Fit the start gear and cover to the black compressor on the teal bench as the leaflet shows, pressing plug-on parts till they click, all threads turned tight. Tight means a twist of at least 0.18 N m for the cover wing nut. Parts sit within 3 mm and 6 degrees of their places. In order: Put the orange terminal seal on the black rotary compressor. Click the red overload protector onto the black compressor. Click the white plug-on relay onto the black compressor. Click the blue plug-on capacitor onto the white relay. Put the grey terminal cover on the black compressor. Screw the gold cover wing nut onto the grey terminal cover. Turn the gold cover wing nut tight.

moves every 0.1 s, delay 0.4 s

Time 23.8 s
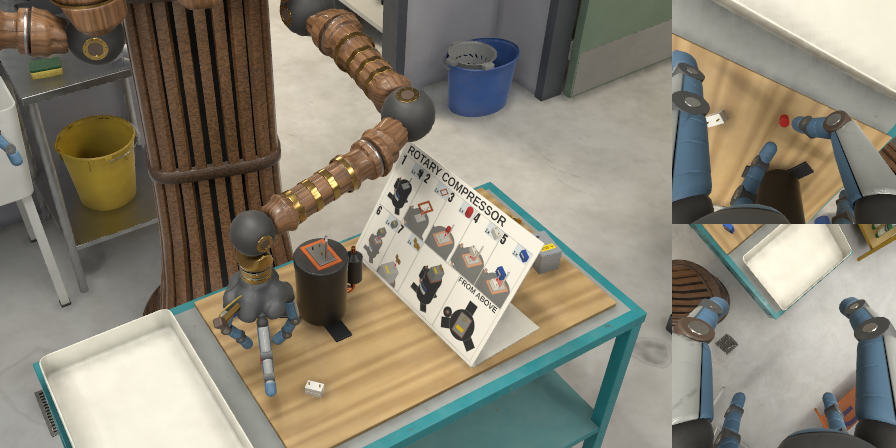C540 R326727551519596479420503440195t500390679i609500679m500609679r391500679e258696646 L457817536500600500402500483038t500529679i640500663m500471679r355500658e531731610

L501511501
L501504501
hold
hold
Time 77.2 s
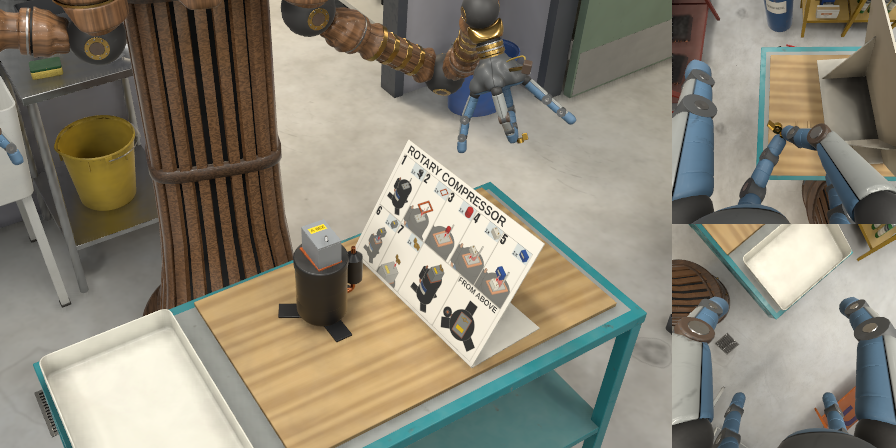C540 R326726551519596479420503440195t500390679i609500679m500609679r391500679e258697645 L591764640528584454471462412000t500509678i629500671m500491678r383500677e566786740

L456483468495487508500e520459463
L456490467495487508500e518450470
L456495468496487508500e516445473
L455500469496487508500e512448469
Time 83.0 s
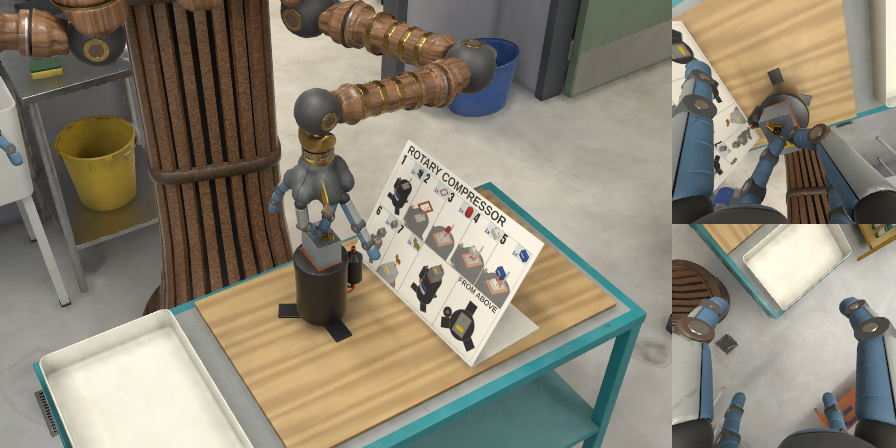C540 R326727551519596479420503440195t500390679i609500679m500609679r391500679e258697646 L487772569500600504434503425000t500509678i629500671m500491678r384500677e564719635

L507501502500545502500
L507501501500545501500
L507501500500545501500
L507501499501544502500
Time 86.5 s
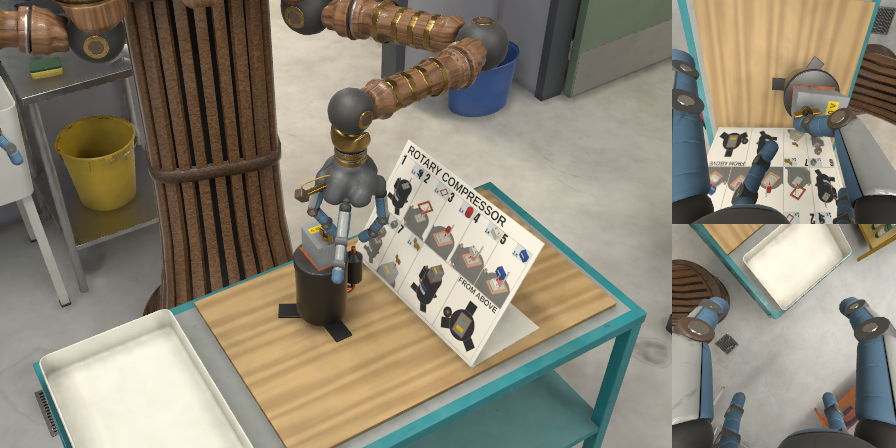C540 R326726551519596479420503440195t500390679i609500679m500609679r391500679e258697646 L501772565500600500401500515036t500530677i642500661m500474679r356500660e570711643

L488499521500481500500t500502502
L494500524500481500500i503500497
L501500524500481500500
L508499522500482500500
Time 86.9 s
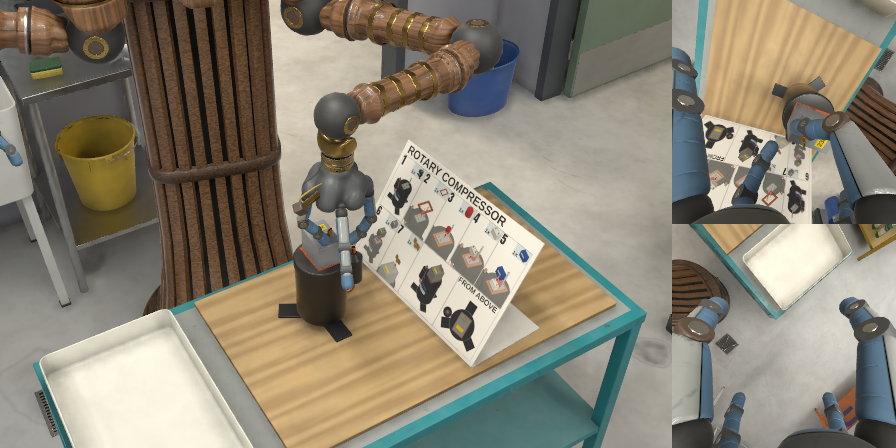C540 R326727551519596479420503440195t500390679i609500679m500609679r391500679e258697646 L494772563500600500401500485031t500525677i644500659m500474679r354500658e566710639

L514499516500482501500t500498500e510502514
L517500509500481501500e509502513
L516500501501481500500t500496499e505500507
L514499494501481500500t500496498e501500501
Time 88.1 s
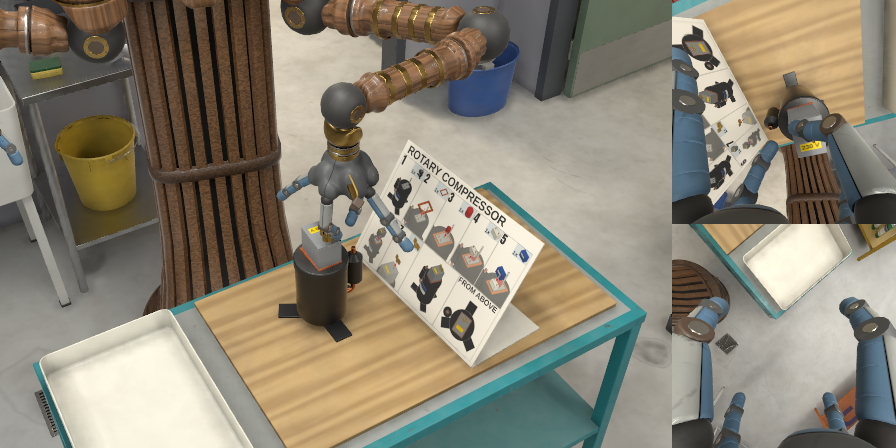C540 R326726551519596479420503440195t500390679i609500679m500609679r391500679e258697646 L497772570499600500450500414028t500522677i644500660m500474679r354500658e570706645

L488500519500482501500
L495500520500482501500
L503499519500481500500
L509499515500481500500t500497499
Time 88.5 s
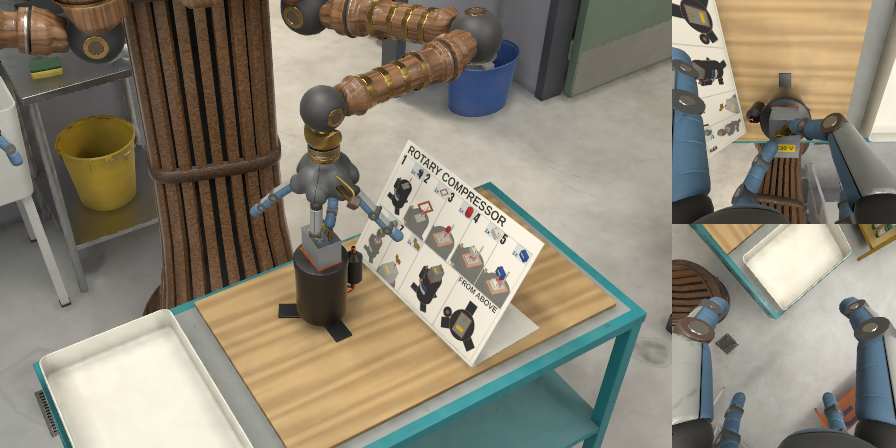C540 R326727551519596479420503440195t500390679i609500679m500609679r391500679e258697646 L488772569501600500477500403032t500526679i644500660m500474679r354500658e566703640

L513500509500481501500t500496498
L516500502501481501500t500496498
L516500493501481500500
L511500485500481500500e497502495
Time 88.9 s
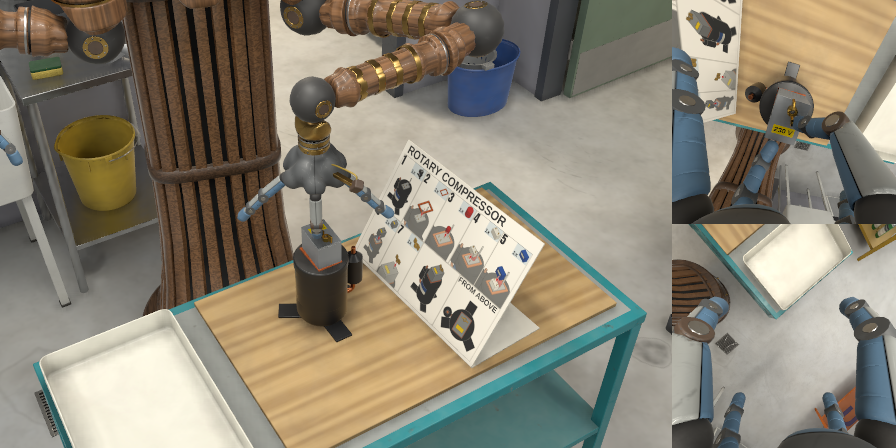C540 R326726551519596479420503440195t500390679i609500679m500609679r391500679e258697646 L485772576500600499506499400036t500530681i644500660m500474679r354500657e567700642

L503500481500481500500t500502501
L496500480500481500500
L489500482500481500500t500504502
L484499486499482500500
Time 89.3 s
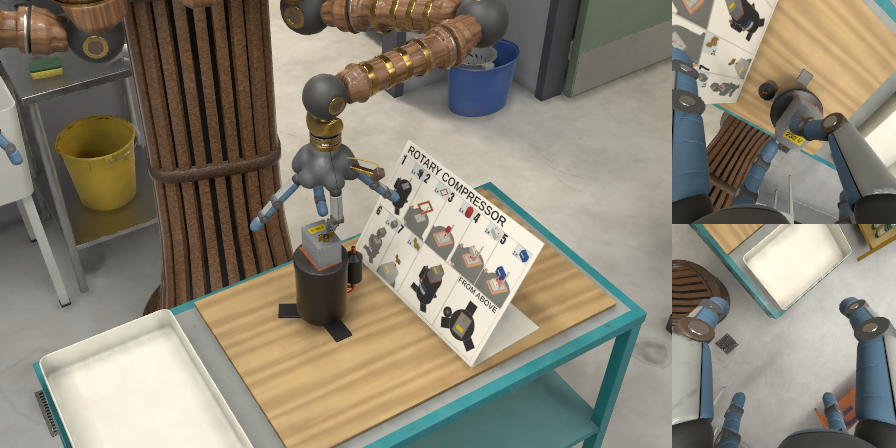C540 R326726551519596479420503440195t500390679i609500679m500609679r391500679e258697646 L491772577500600500535500406029t500523677i644500660m500474679r354500657e569699646

L480499493499482499500t500503502e486501483
L479499500499481500500e489507485
L482499508499481500500e493504491
L487499513500482500500t500498499
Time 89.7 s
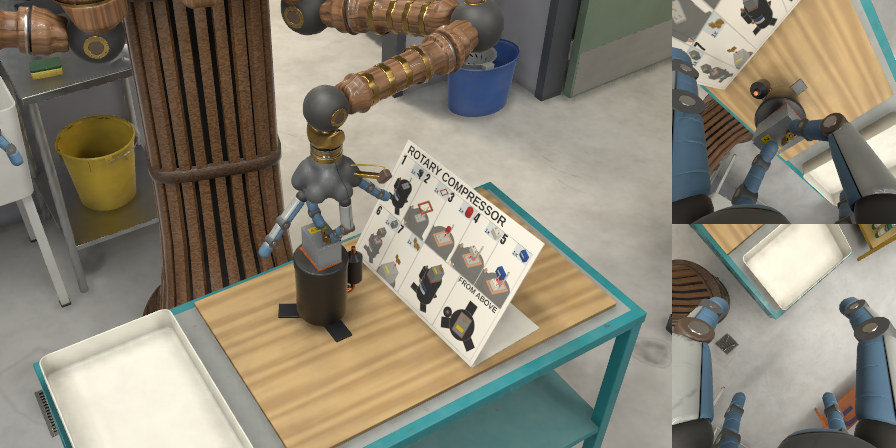C540 R326727551519596479420503440195t500390679i609500679m500609679r391500679e258697646 L489773569500600501561501421030t500524678i644500660m500474679r354500657e565699641

L494500516500482501500t500497498
L501500517500481501500t500496498
L509500514500481500500t500496498
L516500509500481500500
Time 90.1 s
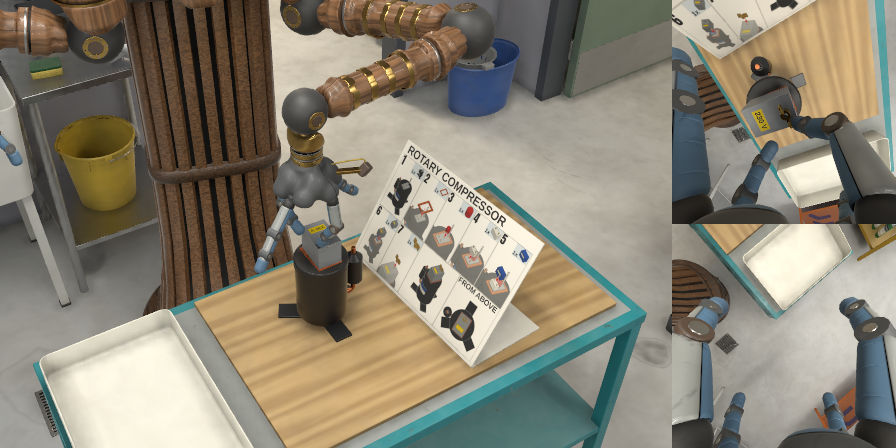C540 R326727551519596479420503440195t500390679i609500679m500609679r391500679e258697646 L481772567500600500581499442035t500529681i644500660m500474679r354500657e561699635

L519500501500481500500
L520500493501481501500t500502501
L516500486501481501500
L511500481500481500500t500504502
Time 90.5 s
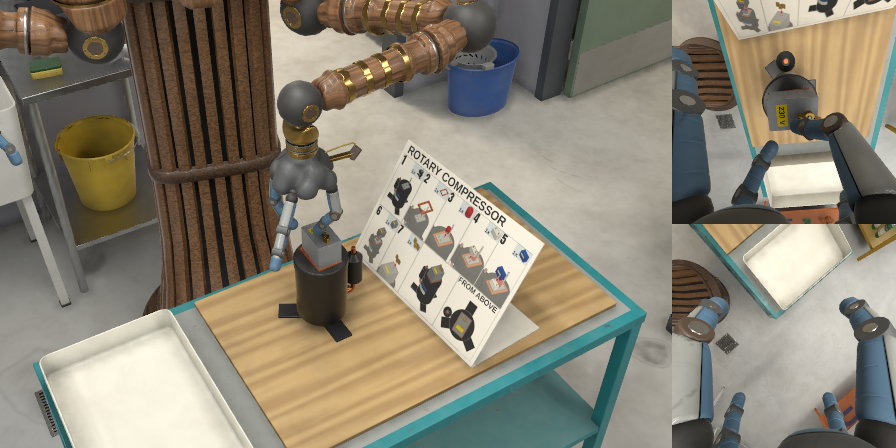C540 R326726551519596479420503440195t500390679i609500679m500609679r391500679e258697646 L480772573500600499595499467030t500524678i644500660m500474679r354500657e562696638

L503499479499481499500
L497499481499483500500t500503501
L496499489500490500500
hold
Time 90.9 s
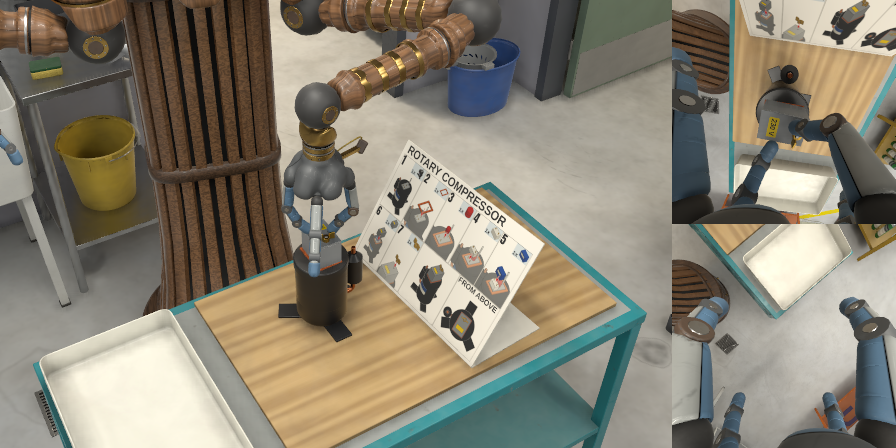C540 R326726551519596479420503440195t500390679i609500679m500609679r391500679e258697646 L487773570499600500600501497029t500523678i644500660m500474679r354500657e564695641

L501499501499500500500
hold
L501499502i502500498m500502500
L502500505500502500500m500505500
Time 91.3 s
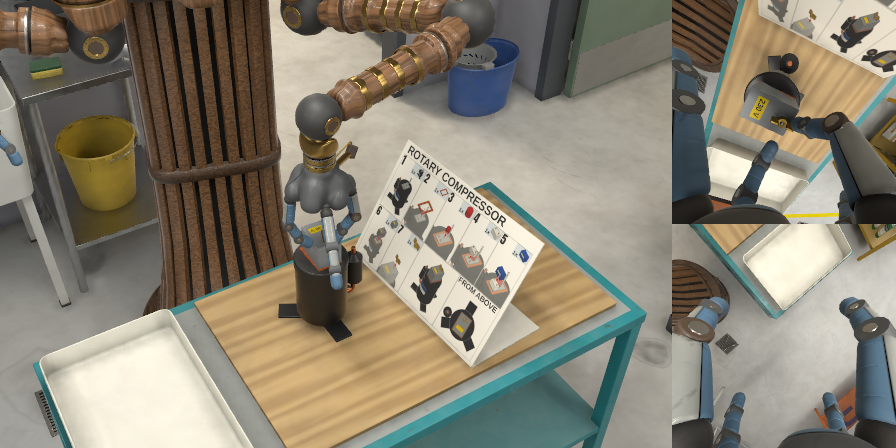C540 R326727551519596479420503440195t500390679i609500679m500609679r391500679e258697646 L487773562500600501598500521034t500528680i644500660m500474679r354500657e560694637

L504500507500505500500
L505500509500511500500m500505500
L505500509500516500500t500495498m500505498
L505500509500518500500t500484493i500500499m500519489r505500504
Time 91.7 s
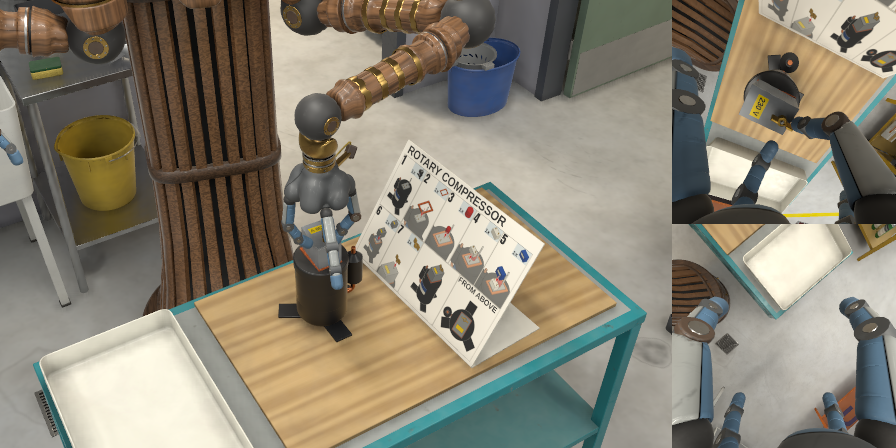C540 R326726551519596479420503440195t500390679i609500679m500609679r391500679e258697646 L487773562500600500598500521034t500528679i644500660m500474679r354500657e560694637

L504500508500517500500t500495500i503500497m500501500r499500500e505510502
L503500506500510500500t500499502e503509500
Lt500502504m500491505e500503499
Lt500492496i503500497m500511494r503500502
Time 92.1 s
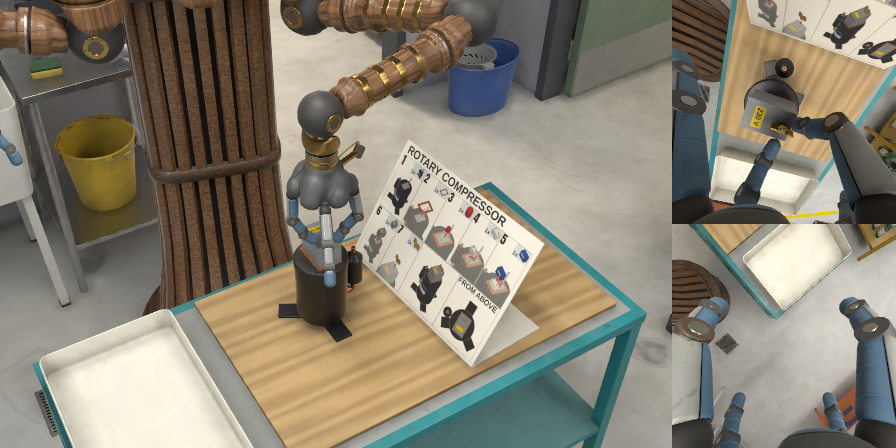C540 R326726551519596479420503440195t500390679i609500679m500609679r391500679e258697646 L488773565500600500600500505026t500526679i643500661m500480679r354500657e563694639

Lt500481488i499500501m500528482r507500506
L500499501500503500500t500501501i505500496m500498502r499500500
L501500501500520500500i505500496m501492505
L502500501500537500500t500506504i505500495m500495503r497500497
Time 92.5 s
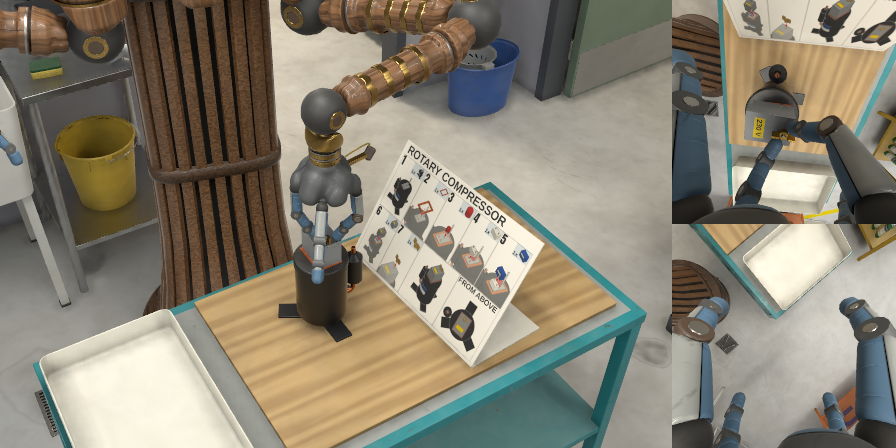C540 R326726551519596479420503440195t500390679i609500679m500609679r391500679e258697646 L490773567500600500599500489018t500520679i641500662m500482678r354500657e564696640

L502500501500544500500t500503502i503500497m500495502r498500498
L501499501500545500500
L500499502500546500500
L500500502500546500500m502500500
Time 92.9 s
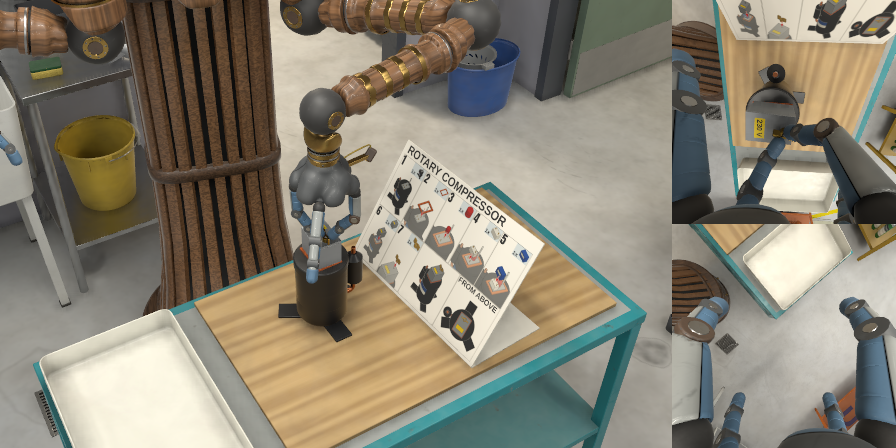C540 R326726551519596479420503440195t500390679i609500679m500609679r391500679e258697646 L489773567500600500597500476010t500515677i643500660m500486677r356500659e564697640

L501500502500545500500m503500500
L501499502500545500500
L501499502500546500500m503500500
L501500501500546500500t500499499e500512497
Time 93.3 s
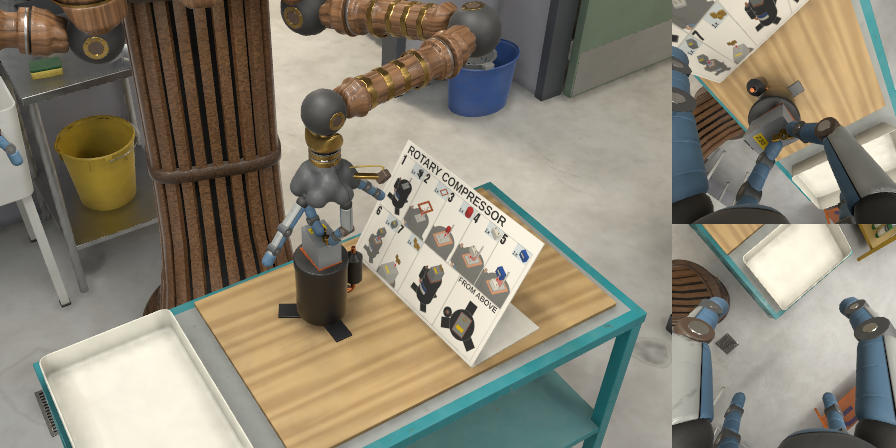C540 R326726551519596479420503440195t500390679i609500679m500609679r391500679e258697646 L490773567500600500559500419018t500519679i645500658m498481679r354500657e565701640

L501500501500545500500m503500500
L501499502500545500500
L501499502500545500500m503500500
L501500501500545500500
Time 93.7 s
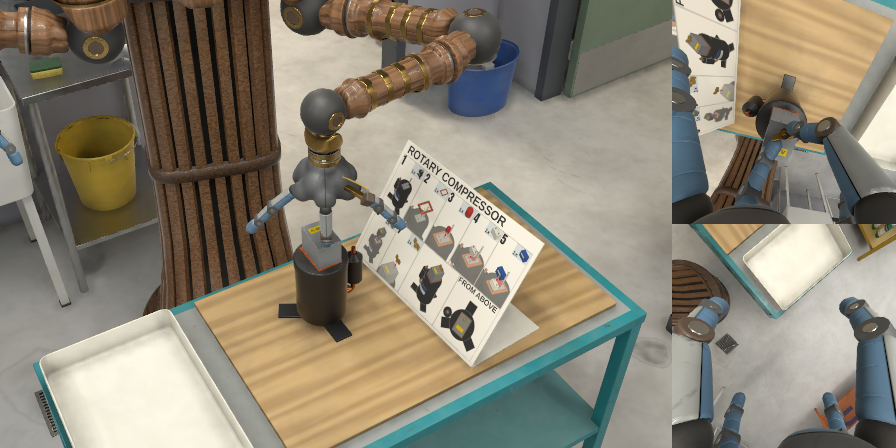C540 R326726551519596479420503440195t500390679i609500679m500609679r391500679e258697646 L489773567500600500493500400018t500519679i646500658m499481679r354500657e565705639

L501499501500546500500
L501499502500546500500m504501500
L501500502500545500500t500498499
L501499502500545501500
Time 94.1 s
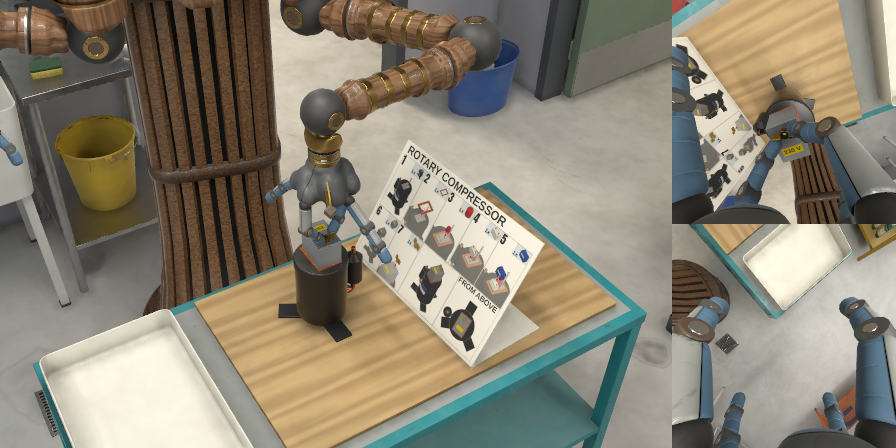C540 R326726551519596479420503440195t500390679i609500679m500609679r391500679e258697646 L489773567500600500430500429018t500519679i646500658m499481679r354500657e566708639

L501499502500546501500e499512497
L501500502500546500500t500497499m505501499
L501500502500546500500
L502500502500546500500t500496498m507502499
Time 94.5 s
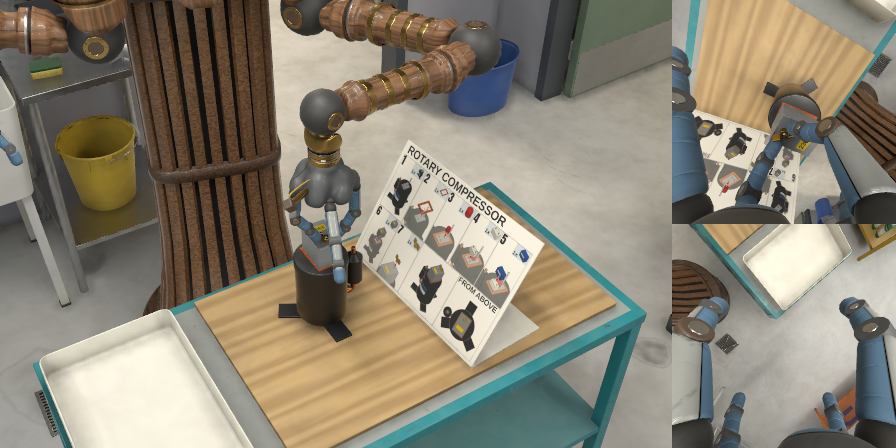C540 R326727551519596479420503440195t500390679i609500679m500609679r391500679e258697646 L489773567500600500400500491019t500520679i646500658m499481679r354500657e566711638

L502500502500546500500
L503500502500543499500m510503499
L503500502500527499500t500495498m510503498
Lm511504498
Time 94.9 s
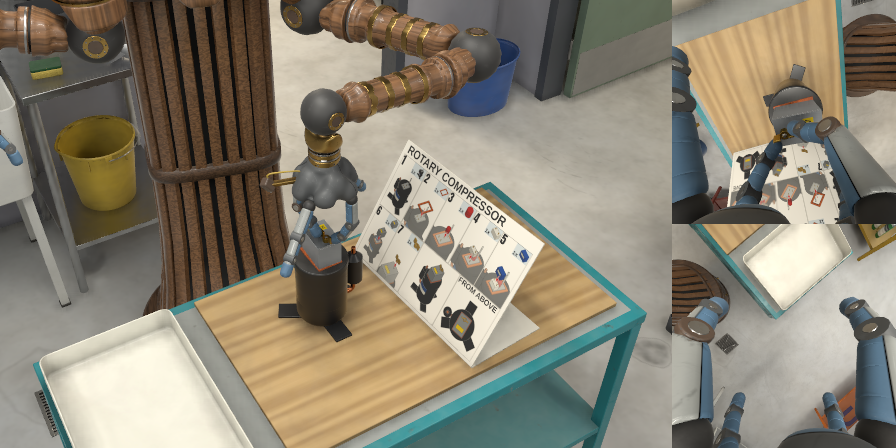C540 R326727551519596479420503440195t500390679i609500679m500609679r391500679e258697646 L489773567500600500418500557020t500520680i646500658m497480679r354500657e566714638

L504500502500502500500t500494497
L502500501500500500500m513505498
hold
Lt500494497m514506497
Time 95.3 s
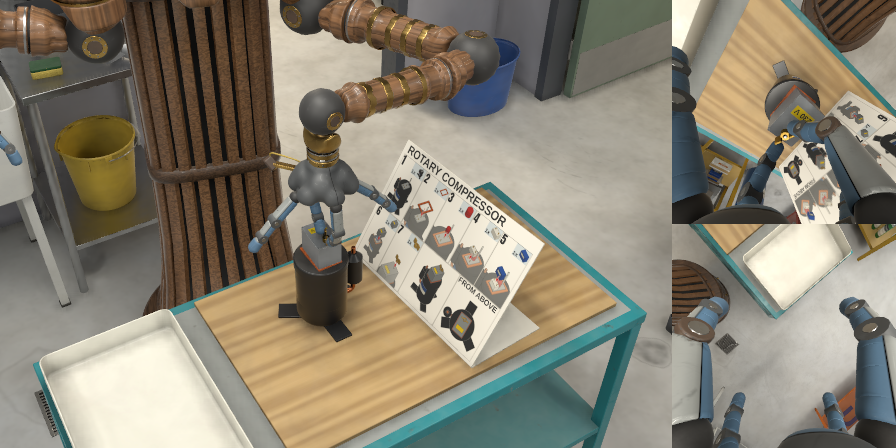C540 R326727551519596479420503440195t500390679i609500679m500609679r391500679e258696646 L489773567500600500462500593021t500520680i646500658m493480680r354500657e566715638

L502499502m515506497
Lm516507497
L502499501500492500500t500500497m517501497
L502498501500474500500t500507497m517494497
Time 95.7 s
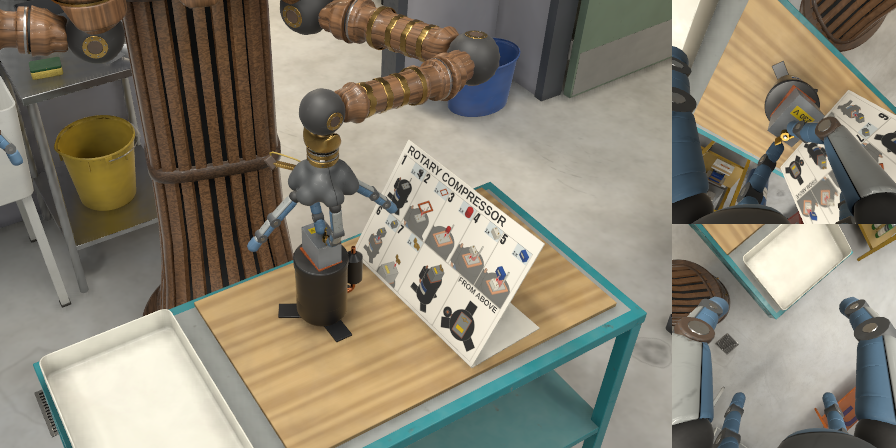C540 R326726551519596479420503440195t500390679i609500679m500609679r391500679e258696646 L489773567499600500462500593020t500520679i646500658m493479679r354500657e565715638

L502493502500469500500t500514497m518486496
L500484502500483500500t500521498m516479497
L499474502498496500500t500515501m504482499
L500465502494500499500t500507503m492490503
L501459503487500499500m490498504
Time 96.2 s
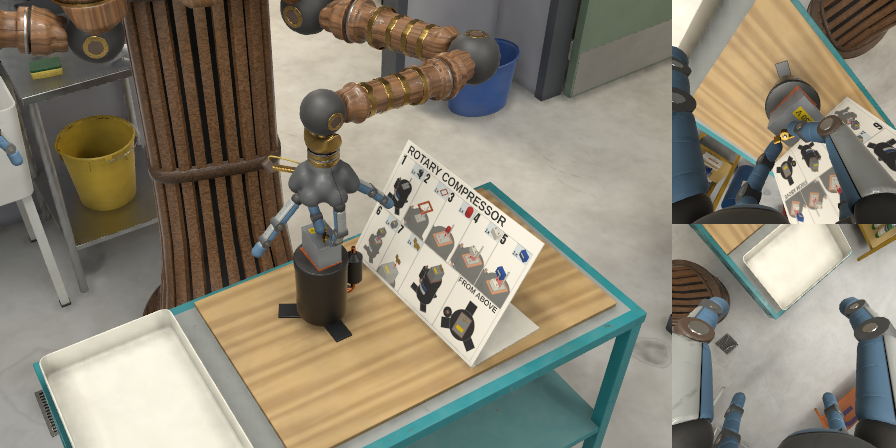C540 R326726551519596479420503440195t500390679i609500679m500609679r391500679e258697646 L489773567500600500445500584022t500521677i646500658m499479678r354500657e566715638

L501459504478500499500m490501503
L501462505473501498500m494502501e518489528
L501468505473501498500e516495526
L500475504478500499500
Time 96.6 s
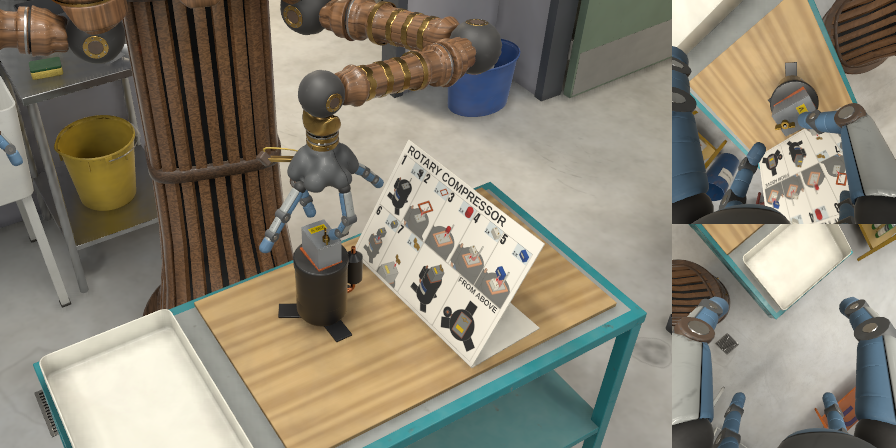C540 R326727551519596479420503440195t500390679i609500679m500609679r391500679e258697646 L489762567501600496433504574062t500541677i646500658m511459676r354500657e566708639

L500482502484500500500
L500489501490500500500
L501495501495500500500
hold
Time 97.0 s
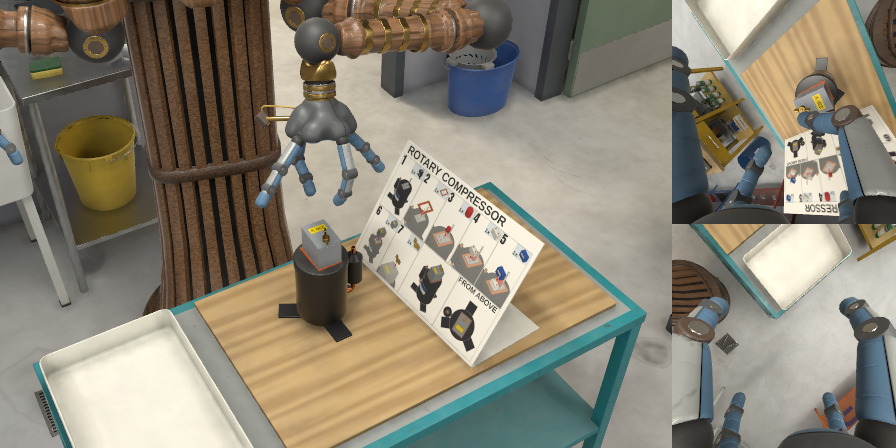C540 R326726551519596479420503440195t500390679i609500679m500609679r391500679e258697646 L489746567503591460434532568060t500540679i646500658m500460679r354500657e573702651

L501500502
hold
hold
hold
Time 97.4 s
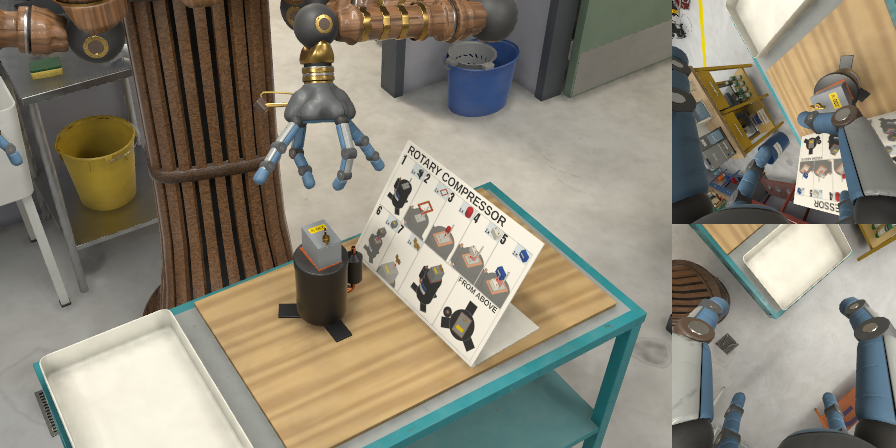C540 R326727551519596479420503440195t500390679i609500679m500609679r391500679e258697646 L489740567504583445434544561060t500540679i646500658m500460679r354500657e576701655

hold
hold
hold
hold
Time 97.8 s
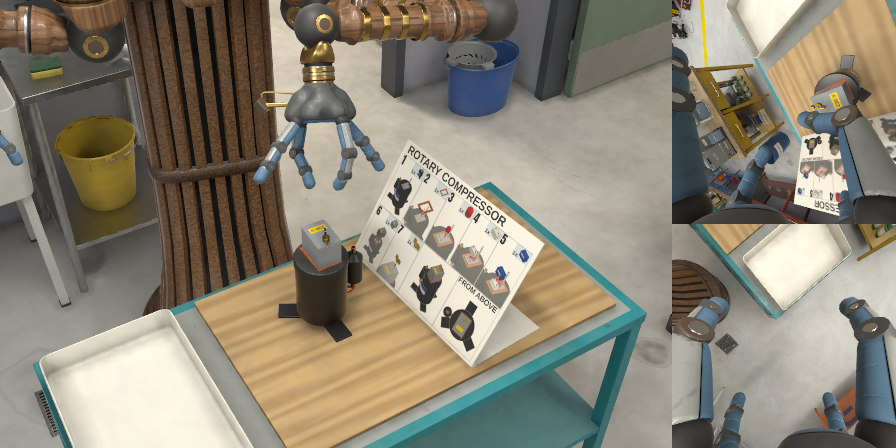C540 R326726551519596479420503440195t500390679i609500679m500609679r391500679e258697646 L489740567504583445434544561060t500540679i646500658m500460679r354500657e576701656

hold
hold
hold
hold
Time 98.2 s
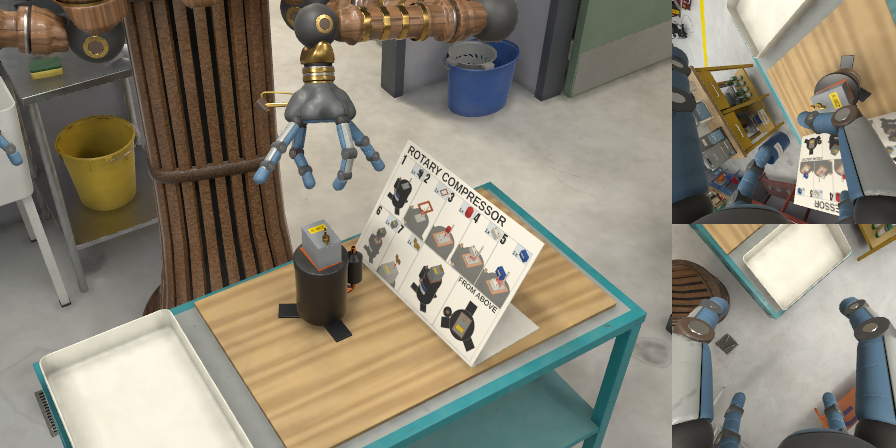C540 R326726551519596479420503440195t500390679i609500679m500609679r391500679e258697646 L489740567504583445434543561060t500540679i646500658m500460679r354500657e576701656

done
